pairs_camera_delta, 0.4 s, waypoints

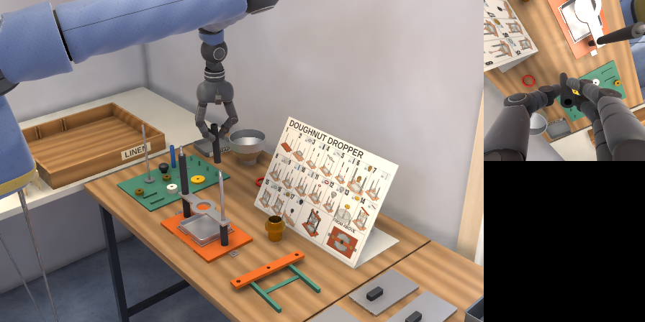R -79 -86 1834, 0 87 49, -99 5 -10, 7, tips 0 -16 176, 15 13 177, -15 14 178. Base. Camera 1036, -3 -88 -48

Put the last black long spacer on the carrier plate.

position x=+10 y=+1 z=-145 rotation rx=-0.5 ry=-0.2 rz=+0.3 grip=-7 thumb thumb_x=+0 thumb_y=+20 thumb_z=-10 index index_x=+0 index_y=-15 index_z=-7 middle middle_x=+0 middle_y=-16 middle_z=-7 | base forward=+0 left=+0 turn_left=+0.0
